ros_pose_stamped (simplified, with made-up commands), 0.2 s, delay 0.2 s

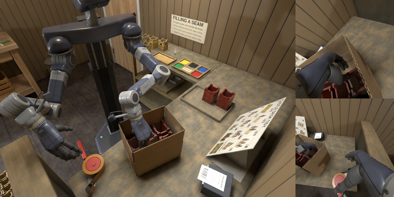R 572 -262 302, -17 49 -86, 99 9 -14, 96, tips 15 -12 123, 21 106 124, 4 107 125, -13 107 122, -29 105 102. L 611 -3 159, -15 -1 -99, -98 -13 15, 16, tips 15 -32 125, 23 -62 126, 7 -62 126, -10 -41 66, -22 -39 59. Base. Camera 1048 -147 862, -67 31 -67, 44 90 -3
right_pose: {position: {x: 0.5723, y: -0.2619, z: 0.3019}, orientation: {x: -0.664, y: -0.698, z: -0.123, w: 0.237}}
right_gripper: {position: 0.0960}
right_thumb: {thumb_x: 0.0150, thumb_y: -0.0121, thumb_z: 0.1229}
right_index: {index_x: 0.0213, index_y: 0.1059, index_z: 0.1241}
right_middle: {middle_x: 0.0038, middle_y: 0.1068, middle_z: 0.1253}
right_ring: {ring_x: -0.0125, ring_y: 0.1069, ring_z: 0.1217}
right_little: {little_x: -0.0285, little_y: 0.1048, little_z: 0.1020}
left_pose: {position: {x: 0.6114, y: -0.0034, z: 0.1593}, orientation: {x: 0.748, y: -0.659, z: -0.053, w: 0.055}}
left_gripper: {position: 0.0158}
left_thumb: {thumb_x: 0.0146, thumb_y: -0.0316, thumb_z: 0.1249}
left_index: {index_x: 0.0234, index_y: -0.0625, index_z: 0.1259}
left_middle: {middle_x: 0.0069, middle_y: -0.0622, middle_z: 0.1256}
left_ring: {ring_x: -0.0097, ring_y: -0.0405, ring_z: 0.0657}
left_little: {little_x: -0.0215, little_y: -0.0395, little_z: 0.0594}
base: {forward: 0.0000, left: 0.0000, turn_left: 0.000}

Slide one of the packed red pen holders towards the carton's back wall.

right_pose: {position: {x: 0.5724, y: -0.2616, z: 0.3023}, orientation: {x: -0.664, y: -0.698, z: -0.123, w: 0.237}}
right_thumb: {thumb_x: 0.0148, thumb_y: -0.0122, thumb_z: 0.1234}
right_index: {index_x: 0.0212, index_y: 0.1056, index_z: 0.1240}
right_middle: {middle_x: 0.0038, middle_y: 0.1075, middle_z: 0.1256}
right_ring: {ring_x: -0.0126, ring_y: 0.1067, ring_z: 0.1218}
right_little: {little_x: -0.0280, little_y: 0.1045, little_z: 0.1024}
left_pose: {position: {x: 0.6110, y: -0.0106, z: 0.1581}, orientation: {x: 0.749, y: -0.657, z: -0.054, w: 0.063}}
left_gripper: {position: 0.0157}
left_thumb: {thumb_x: 0.0144, thumb_y: -0.0316, thumb_z: 0.1249}
left_middle: {middle_x: 0.0069, middle_y: -0.0631, middle_z: 0.1256}
left_ring: {ring_x: -0.0098, ring_y: -0.0403, ring_z: 0.0654}
left_little: {little_x: -0.0209, little_y: -0.0396, little_z: 0.0585}
base: {forward: 0.0000, left: 0.0001, turn_left: 0.000}
